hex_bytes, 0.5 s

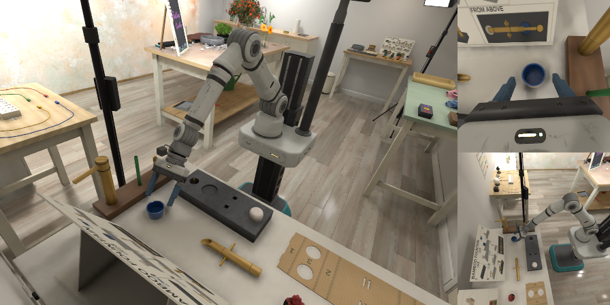R -170 591 567, -30 74 -60, -90 0 44, 78. Base. Camera 647, 6 56 82, 99 -10 0

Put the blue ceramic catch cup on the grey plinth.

7D28059C68028218034EB800800800
